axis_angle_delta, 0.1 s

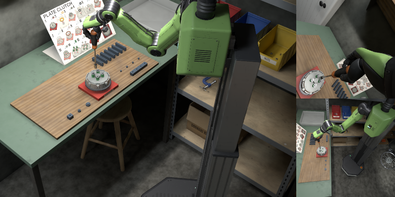R 518 -323 1198, -4 -29 -96, 97 -22 3, 23, tips 15 27 125, 24 64 125, 6 66 126, -10 43 56. Base. Camera 177 1252 2317, 3 -73 -69, -100 -8 4

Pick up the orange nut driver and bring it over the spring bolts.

position: 0.2 -2.5 -1.4; rotation: -0.01 0.29 -0.96 5.2; gripper: 0.8; thumb: 0.1 1.6 -0.5; index: -0.1 -0.7 -0.2; middle: 0.0 -1.1 -0.5; ring: 0.0 0.0 0.0
